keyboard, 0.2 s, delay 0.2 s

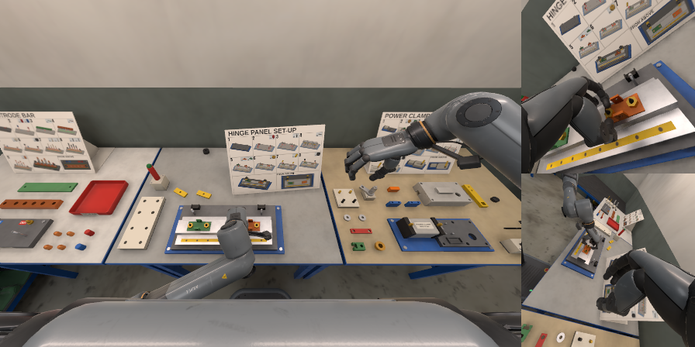R 285 384 293, -1 100 0, -98 0 18, 38, tips 17 20 123, 26 74 125, 6 74 124, -15 73 121. L -69 639 247, 0 100 0, 17 0 -99, 10, tips 17 -26 107, 25 -63 109, 6 -44 65, -13 -41 58. Base. Head 0 52. Camera 714, 0 79 61, 100 0 0

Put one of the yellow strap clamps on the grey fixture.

R> x1 L> a23 r23 w19 e2 z6 thumb 0 3 0 index 0 -3 0 middle 0 0 3 ring 0 0 1
